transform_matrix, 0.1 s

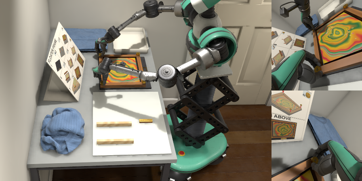R 615 -247 47, 0 0 -100, 62 -79 0, 16, tips 15 30 124, 24 61 125, 5 62 125, -10 43 56, -22 41 51. L 615 48 45, 0 -1 -100, -22 98 -1, 14, tips 19 -33 124, 24 -60 124, 5 -63 126, -10 -43 56, -22 -42 51. Base. Camera 716 1655 1300, -14 -76 -63, -99 13 7
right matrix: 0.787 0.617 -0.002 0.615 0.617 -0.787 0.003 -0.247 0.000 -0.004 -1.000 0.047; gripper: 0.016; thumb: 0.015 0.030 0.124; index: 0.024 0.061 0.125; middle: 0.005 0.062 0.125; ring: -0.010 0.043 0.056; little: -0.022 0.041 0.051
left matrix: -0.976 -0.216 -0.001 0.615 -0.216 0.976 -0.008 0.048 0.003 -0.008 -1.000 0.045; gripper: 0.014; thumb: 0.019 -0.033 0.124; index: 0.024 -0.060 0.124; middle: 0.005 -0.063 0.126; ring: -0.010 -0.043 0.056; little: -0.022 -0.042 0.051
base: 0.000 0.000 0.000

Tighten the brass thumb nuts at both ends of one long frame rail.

right matrix: 0.786 0.618 -0.002 0.615 0.618 -0.786 0.003 -0.247 0.000 -0.004 -1.000 0.047; gripper: 0.002; thumb: 0.015 0.042 0.121; index: 0.023 0.055 0.123; middle: 0.005 0.056 0.123; ring: -0.011 0.042 0.056; little: -0.021 0.041 0.052
left matrix: -0.943 -0.332 0.000 0.614 -0.332 0.943 -0.007 0.048 0.003 -0.007 -1.000 0.047; gripper: 0.001; thumb: 0.015 -0.044 0.120; index: 0.024 -0.056 0.123; middle: 0.005 -0.056 0.123
